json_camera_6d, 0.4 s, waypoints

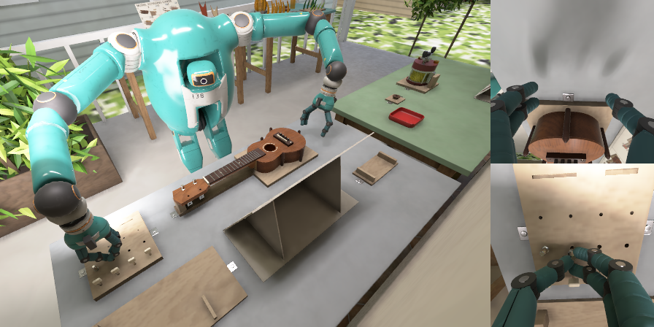R -366 243 632, 3 73 68, 80 -43 43, 0, tips 0 -7 144, 12 9 147, -12 2 144. L 294 -155 1018, -21 81 54, 58 55 -60, 89, tips 0 54 145, 12 -53 147, -12 -53 147. Base. Camera 646, -3 -73 -68
{"right": {"position": [-0.366, 0.243, 0.632], "rotation": [-0.606, -0.525, 0.598, 0.795, -0.430, 0.428], "gripper": 0.000, "thumb": [0.000, -0.007, 0.144], "index": [0.012, 0.009, 0.147], "middle": [-0.012, 0.002, 0.144]}, "left": {"position": [0.294, -0.155, 1.018], "rotation": [0.788, -0.190, 0.585, 0.580, 0.548, -0.603], "gripper": 0.089, "thumb": [0.000, 0.054, 0.145], "index": [0.012, -0.053, 0.147], "middle": [-0.012, -0.053, 0.147]}, "base": [0.000, 0.000, 0.000]}

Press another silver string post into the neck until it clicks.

{"right": {"position": [-0.352, 0.215, 0.623], "rotation": [-0.607, -0.529, 0.593, 0.794, -0.435, 0.424], "gripper": 0.000, "thumb": [0.000, 0.003, 0.140], "index": [0.012, -0.003, 0.142], "middle": [-0.012, -0.001, 0.142]}, "left": {"position": [0.294, -0.155, 1.018], "rotation": [0.788, -0.190, 0.585, 0.580, 0.548, -0.603], "gripper": 0.089, "thumb": [0.000, 0.054, 0.145], "index": [0.012, -0.053, 0.147], "middle": [-0.012, -0.053, 0.147]}, "base": [0.000, 0.000, 0.000]}
